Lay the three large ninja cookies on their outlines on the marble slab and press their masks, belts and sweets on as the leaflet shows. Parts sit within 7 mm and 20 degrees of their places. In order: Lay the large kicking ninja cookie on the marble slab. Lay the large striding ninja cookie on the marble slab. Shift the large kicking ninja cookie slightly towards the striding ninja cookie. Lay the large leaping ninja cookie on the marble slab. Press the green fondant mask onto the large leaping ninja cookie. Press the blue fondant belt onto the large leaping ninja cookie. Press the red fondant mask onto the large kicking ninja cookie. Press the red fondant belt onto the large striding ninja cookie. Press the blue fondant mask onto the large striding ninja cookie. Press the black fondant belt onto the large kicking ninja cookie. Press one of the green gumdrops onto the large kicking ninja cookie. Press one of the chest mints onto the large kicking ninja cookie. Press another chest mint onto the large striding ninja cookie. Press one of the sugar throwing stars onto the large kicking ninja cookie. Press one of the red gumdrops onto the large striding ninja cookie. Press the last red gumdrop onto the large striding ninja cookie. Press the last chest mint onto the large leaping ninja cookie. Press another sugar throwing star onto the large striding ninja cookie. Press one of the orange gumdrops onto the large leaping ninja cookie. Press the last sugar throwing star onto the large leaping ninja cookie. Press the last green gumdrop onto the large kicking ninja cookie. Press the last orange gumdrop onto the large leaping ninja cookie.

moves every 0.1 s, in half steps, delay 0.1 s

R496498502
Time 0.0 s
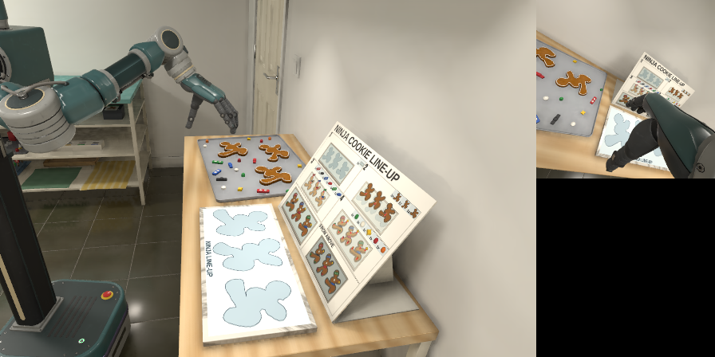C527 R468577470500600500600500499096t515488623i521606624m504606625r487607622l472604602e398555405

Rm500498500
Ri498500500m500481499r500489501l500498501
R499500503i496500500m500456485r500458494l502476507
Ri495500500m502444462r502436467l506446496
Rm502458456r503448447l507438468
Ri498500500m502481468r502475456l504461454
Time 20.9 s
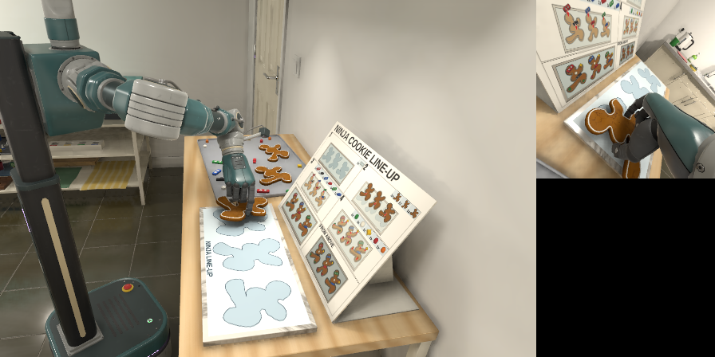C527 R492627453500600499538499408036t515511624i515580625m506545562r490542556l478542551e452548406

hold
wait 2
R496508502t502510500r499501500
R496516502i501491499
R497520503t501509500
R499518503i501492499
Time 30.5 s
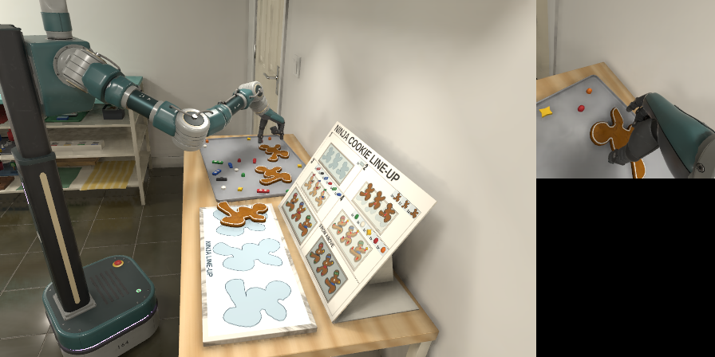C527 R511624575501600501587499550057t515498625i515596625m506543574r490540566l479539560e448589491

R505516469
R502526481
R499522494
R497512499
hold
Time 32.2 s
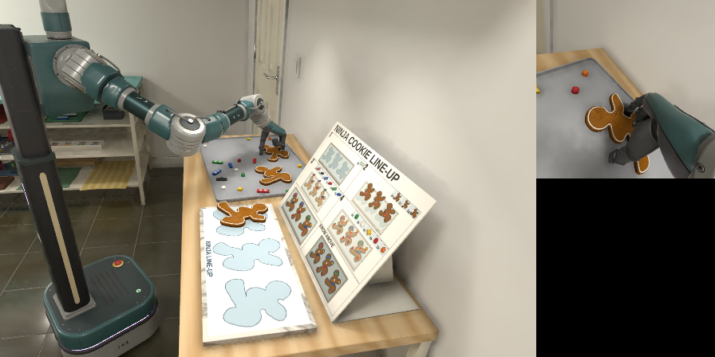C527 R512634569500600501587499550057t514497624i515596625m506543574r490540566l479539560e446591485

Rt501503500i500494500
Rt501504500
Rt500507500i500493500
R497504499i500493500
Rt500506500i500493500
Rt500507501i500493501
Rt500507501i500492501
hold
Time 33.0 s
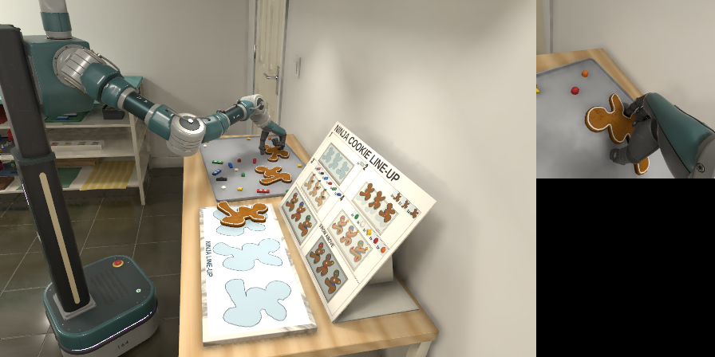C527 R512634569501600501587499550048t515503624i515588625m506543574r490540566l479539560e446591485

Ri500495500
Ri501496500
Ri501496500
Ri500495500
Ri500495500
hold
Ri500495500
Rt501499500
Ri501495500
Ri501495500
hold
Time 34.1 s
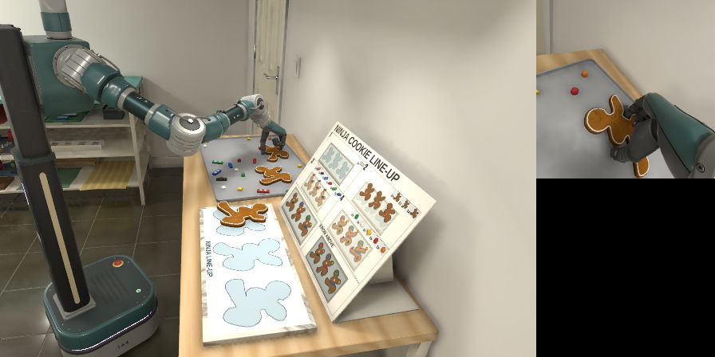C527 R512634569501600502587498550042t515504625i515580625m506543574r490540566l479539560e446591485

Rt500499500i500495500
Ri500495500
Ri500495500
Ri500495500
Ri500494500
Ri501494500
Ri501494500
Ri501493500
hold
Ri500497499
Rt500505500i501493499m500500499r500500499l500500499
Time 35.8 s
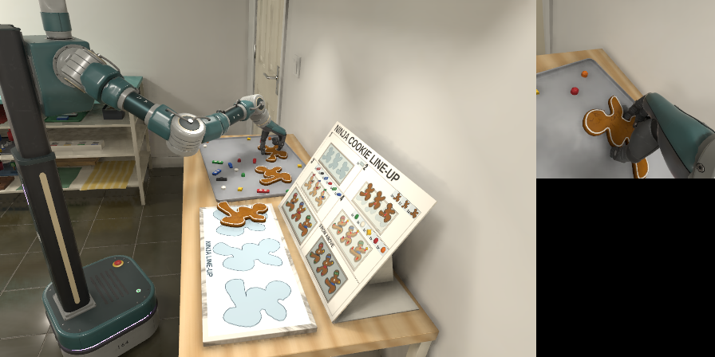C527 R512634569501600501587498550039t515505624i514575625m506544570r490540562l479539556e446591485

R495504498m500500497r500501497l500500498
R495492498
R493478494t500510500m500500497r500501497l500500498
R488460484498504501500e504478480
R480450465498512501500
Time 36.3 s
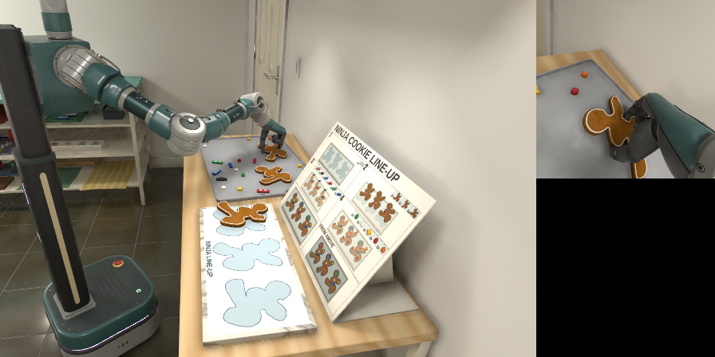C527 R512631568501600501587499550039t515505624i514574625m506544565r490541558l479539553e446590485

R468450440500520500500m500501498r500501499l500501499
R459458420500524500500
R455466404500528500500
R455472398498532501500m500501499r499501499l500501499
R457478392498534501500
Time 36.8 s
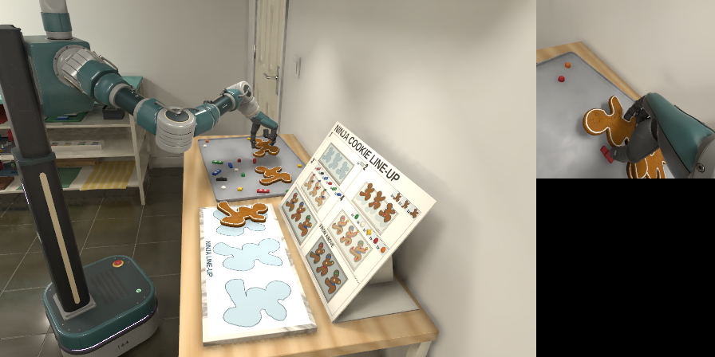C527 R503621549501600501595499531039t515505624i514574625m506545563r490542557l479540552e443581468

R458480391498534501500
R461482388500536500500
R465484386500536500500
R469486386498536501500
R474486386499536503500e447374467
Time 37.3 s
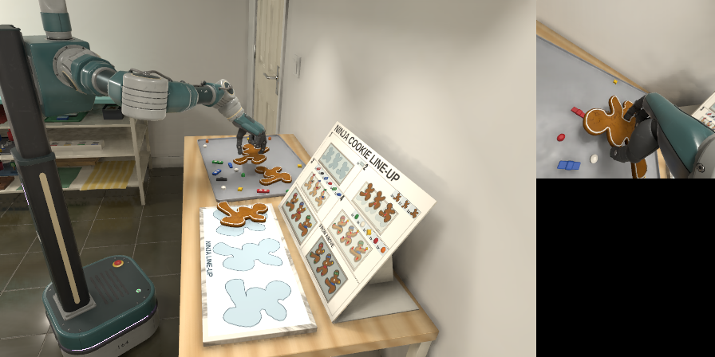C527 R493617521502600501600498500040t515505624i514574625m506545563r490542556l478541551e433554448

R477488385499536503500
R481488383500536500500
R486490383500536500500
R490492383498536501500
R495494384498536501500
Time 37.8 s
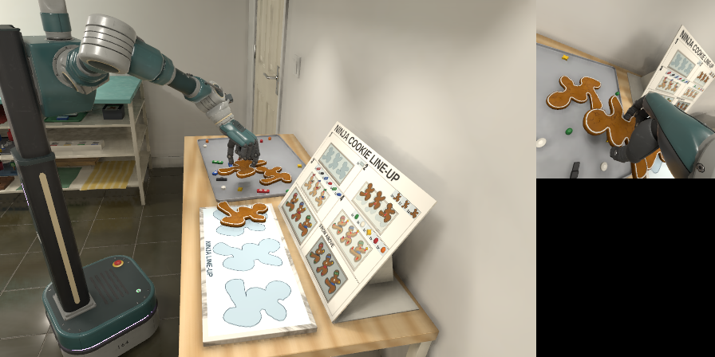C527 R489614491501600501595499468040t515505624i514574625m506545563r490542556l478541551e419526442

R499494384498536501500
R501494383500536500500
R505496383500536500500
R510498383498534501500
R515500385498534501500
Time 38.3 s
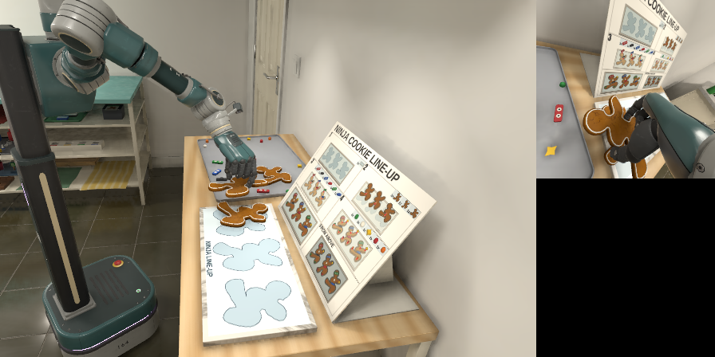C527 R489613460501600501580500440040t515505624i514574625m506545563r490542556l478541551e410517441

R518502386497536499500
R521504389499536498500
R524508390497534499500
R527512393498532501500
R526520404498530501500
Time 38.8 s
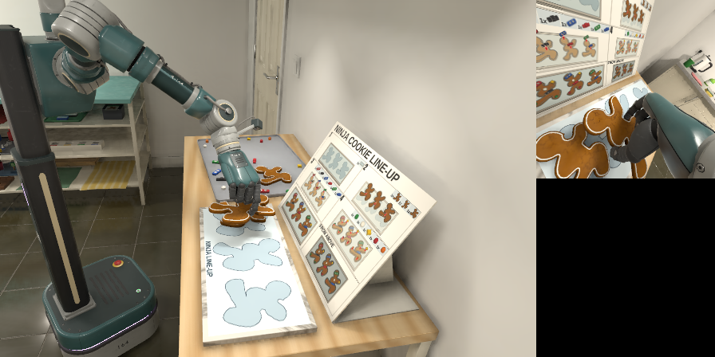C527 R495615430501600500558500418040t515505624i514574625m506545563r490542556l478541551e410518441

R524526418500524500500
R518534439499518498500
R513538461497512499500
R505536482497506499500
R500528496
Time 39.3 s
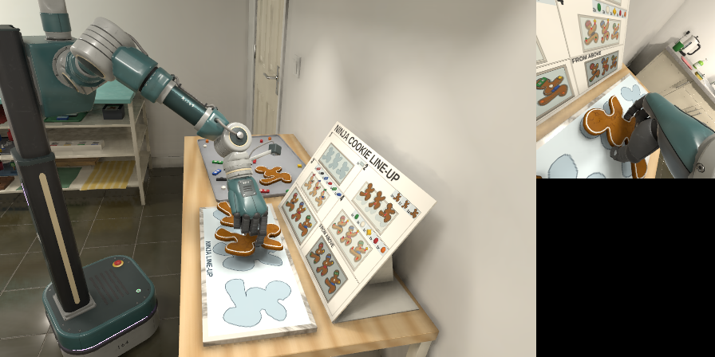C527 R500623413500600500543500409040t515505624i514574625m506545563r490542556l478541551e418528440

R498514501t499510500i502489499r500501500l500501500
hold
hold
hold
hold
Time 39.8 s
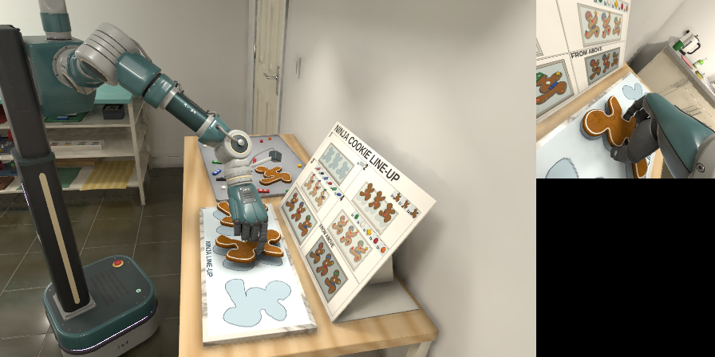C527 R500626412501600499542499409040t514505624i515574626m506545563r490543556l478542551e419531441

hold
hold
R499498503
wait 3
R496508500500502500500t501509500i501490498
R493516499500504500500i500491498
R494520501t501508500
R496516500i501493499
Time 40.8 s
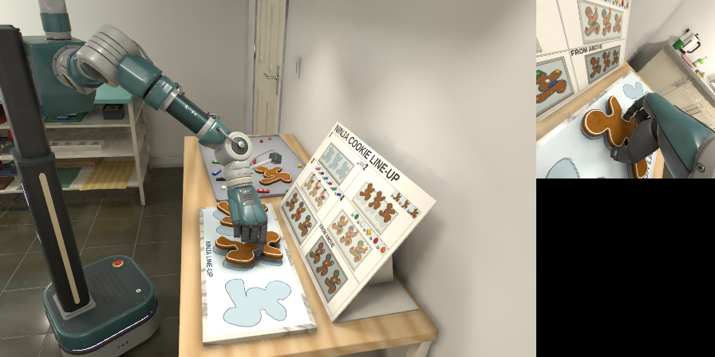C527 R500628412500600500541499409040t515504624i515574626m506545563r490543556l478542551e420532441

R496512502i501493499m500500501
R496508502
R498504501t500508500r500500501l501499501
hold
hold
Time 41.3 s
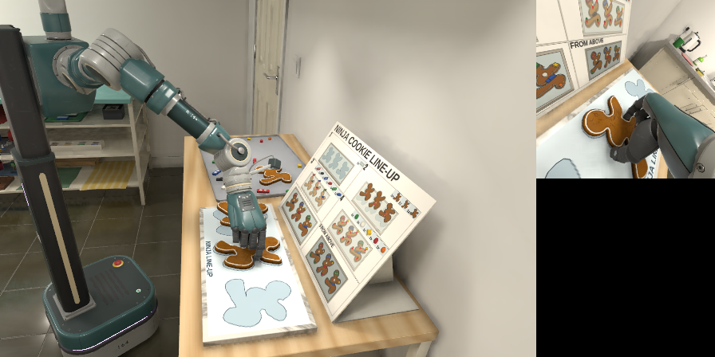C527 R500631412501600499541499409040t515504624i515574625m506545563r490543556l478542551e421533441

hold
R496500502t500504500i500497499
R496498502t500501500i500501500
R496496502t500499500
R498494501t500498500i500502500
R499492503t500498500i500502500
R499492503t500497500i500503500
Rt500493500i500512500m500499504r500500502l500499502
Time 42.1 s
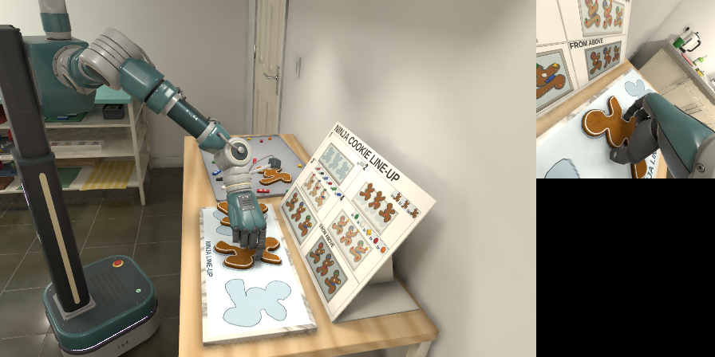C527 R500631412500600499541499409044t515502624i515576625m506545563r490543557l478541552e421533441

Rt500495500i500514500m500500506r500497504l500499504
R498498501t500499500m500500506r500497504l500499503
Rt500503500m500500506r500499503l501498503
Rt500503500i500503500m500499504r500500502l501499503
R496494502t500503500m500499504r500500502l501499503
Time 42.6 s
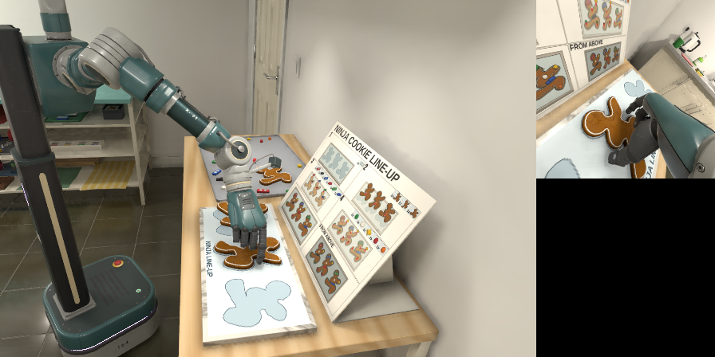C527 R500630412500600499541499409055t515498624i515591625m506545570r490540561l478540555e421533441

R496490502m500499502r500500502
R496482502r500500502l500500502
R497472503r500500502
R496458511500502500500r500500502
R494448520
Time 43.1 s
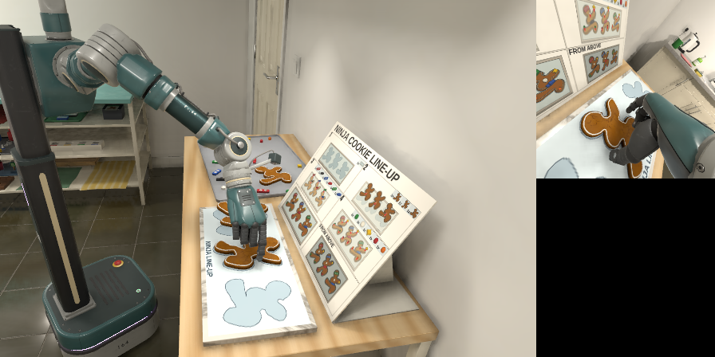C527 R500627412501600499541499409052t515501624i515592625m506544574r490541564l478539559e419531441

R489448543500502500500
R485454567500502500500
R481466588500504500500
R480478600
R478492605501504502500
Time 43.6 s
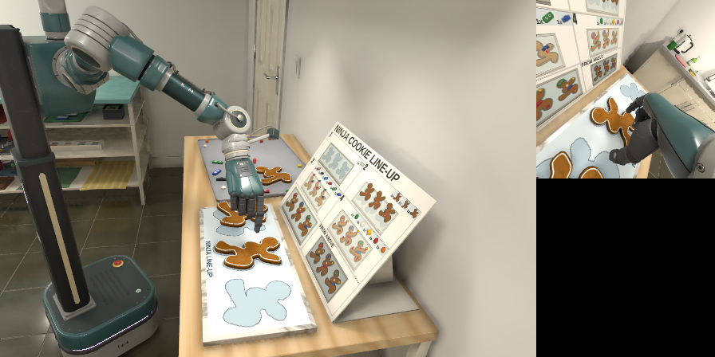C527 R497615425501600499538499408052t515501624i515593625m506544574r490541566l478539559e415523441

R478504600501504502500
R479518589500504500500
R483528574500504500500
R490538549
R493542528
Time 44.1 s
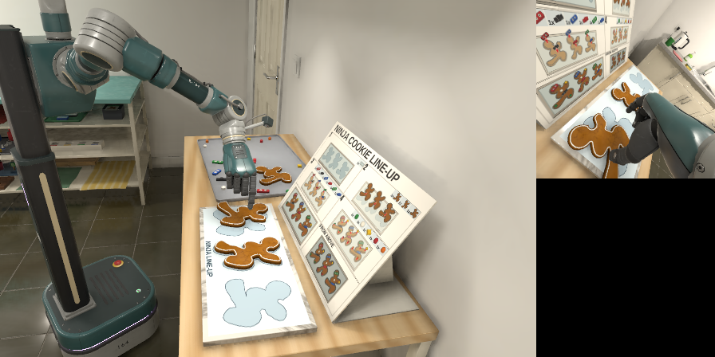C527 R493617449501600499535499406052t515501624i515593625m506544574r490541566l478539559e419525442

R494538511
R495526504
R496514502
hold
hold
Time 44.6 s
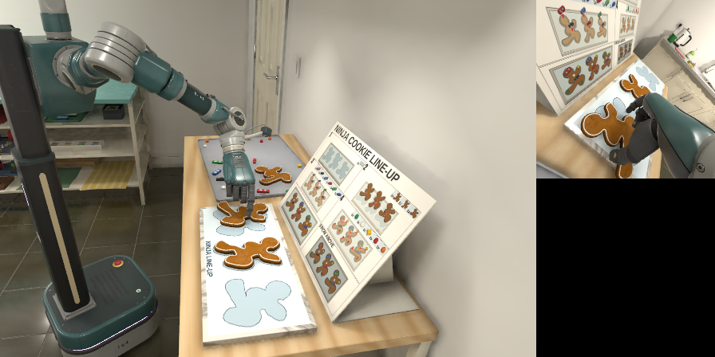C527 R492626453501600499535499406052t515501624i515593625m506544574r490541566l478539559e422530443

hold
R497508499
R497518499500498500500
R497524499500496500500
R497522499
R497518499
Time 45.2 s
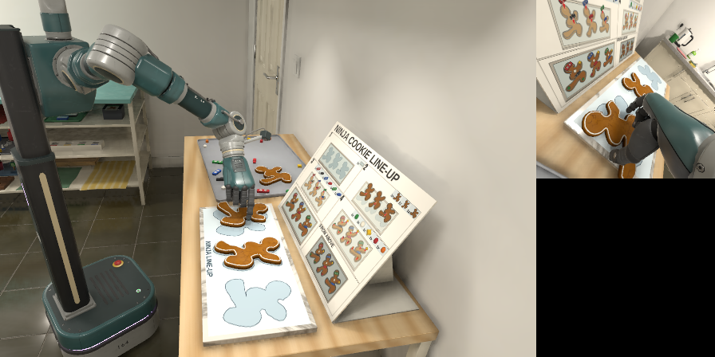C527 R492629452500600499536499407052t515501624i515593625m506544574r490541566l478539559e423532443

R497512499
hold
R498502501
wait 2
Rt500506500i500495500
hold
Ri500495500
Rt501507500i501494500
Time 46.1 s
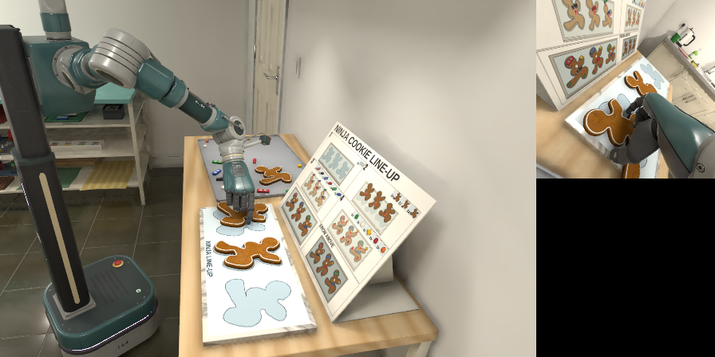C527 R492632452501600500536499407049t514503624i514590625m506544574r490541566l478539559e424533443

Ri501494500
Rt501507500i501494500
Rt500507500i500494500
Ri500494500
Rt500506501i500494501
Rt500506501i500494501
hold
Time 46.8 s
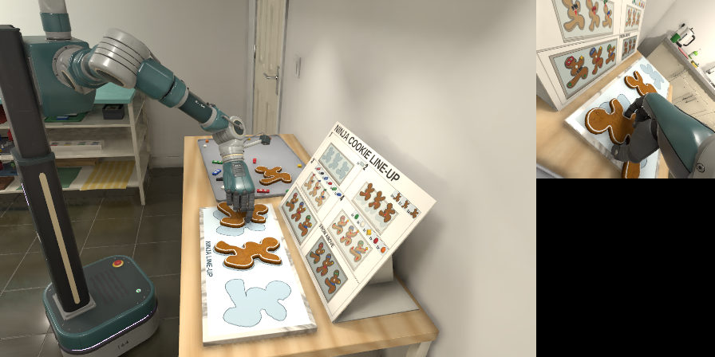C527 R492631452501600499536499407040t515509624i515583625m506544574r490541566l478539559e424533443

Rt500504500i500496500
Rt500501500i500499500
Rt501505499i501494499m500500499r500500499l501501499
Rt501510499i501490499m500500497r500500497l501500497
hold
Rt501512499i501489499m500500497r500500497l501500497
Rm500500497r500500497l501501497
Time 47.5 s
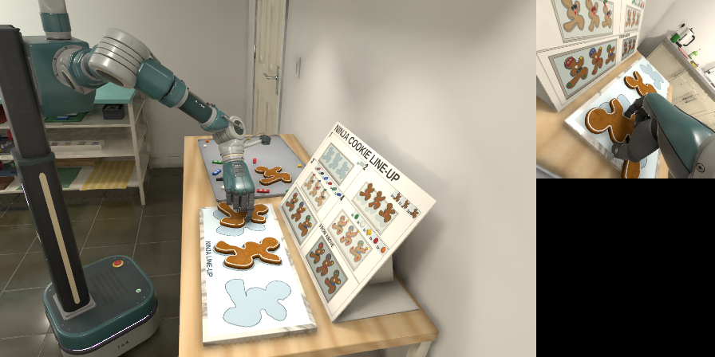C527 R492631452501600499536499407037t515510624i515581625m506544571r490540563l479539557e424533443

hold
Rm500500497r500500497l500500498
Rm500500497r500501497l500500498
R496498502
R497490499t500511500m500500497r500501498l500501498
R496480491
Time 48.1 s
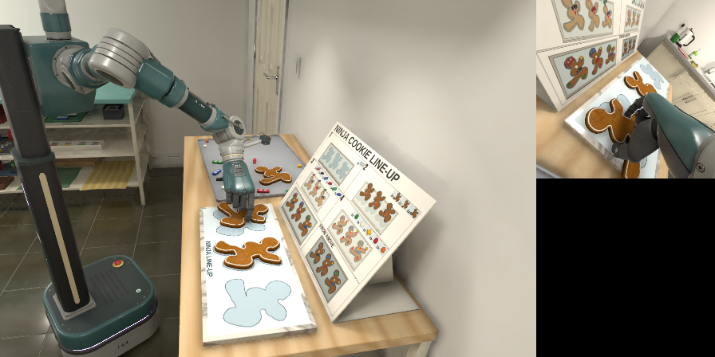C527 R492631452501600499536499407036t515511624i515581625m506544567r490541558l479540553e424533443

R495470480500498500500i501488499m500500497r500501498
R494468472
R495474469500498500500m500501498l500501499
R495488476500498500500
R497504484
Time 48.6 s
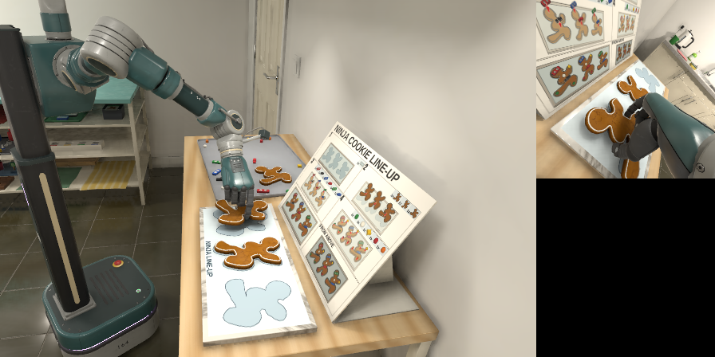C527 R491626447500600499538499407036t515511625i515580625m506544563r490542556l479541551e420527443

R497510495
hold
R498500501
hold
hold
R496508502t501510499i501490499r499501500
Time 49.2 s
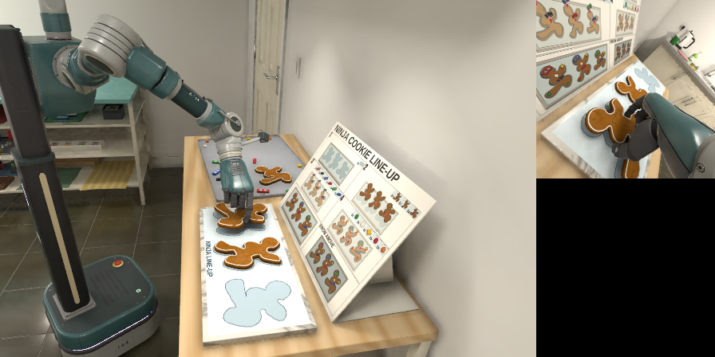C527 R491627445500600499538499408036t515511625i515580625m506545562r490542556l478541551e420527443

R496516502i501491499
R497520499t501509499
R497516499m500500501
R498512501i500492499
R499508503t500508500l500500501
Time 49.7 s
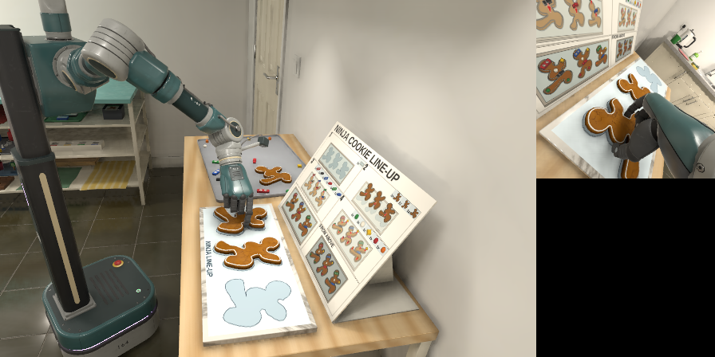C527 R491630445500600499538499408036t515511624i515580625m506545562r490543556l478541551e421529443

R498504501
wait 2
R496500502t500504500i500496500
R496498502t499500500i500501500
R496496502t500499500
R498494501t500498500i500501500
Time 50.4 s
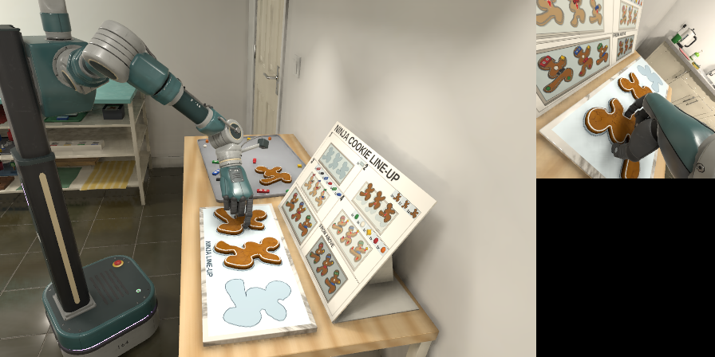C527 R491631445500600500538500408037t515510625i515581625m506545563r490543556l478542552e422530443

R498492501t500498500i500502500
Rt500497500i500503500
Rt500493500i500508500m500499504r500498503l500500502
R498498501t500495500m500500506r500499503l501498505
Rm500500506r500498507l501499503
